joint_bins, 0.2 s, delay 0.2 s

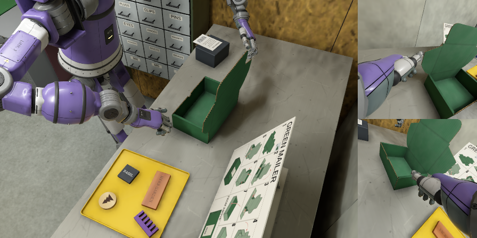R joints 109 79 -122 122 73 -28 13, 381 -231 103, -6 10 -99, 80 60 2, 0, tips 64 95 80, 23 66 96, 5 68 102, -12 63 96. L joints 99 68 -109 93 145 -28 -13, 489 221 151, -16 -69 -70, -98 18 4, 0, tips 64 -96 80, 23 -81 105, 5 -84 111, -13 -78 105. Torso joints 505. Base. Camera 799 -704 914, -35 53 -77, 87 50 -5

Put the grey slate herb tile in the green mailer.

122 142 131 132 98 121 164 0 128 128 128 128 128 128 128 128 128 128 128 128 128 128 128 128 128 128 128 0 128 128 128 128 128 128 128 128 128 128 128 128 128 128 128 128
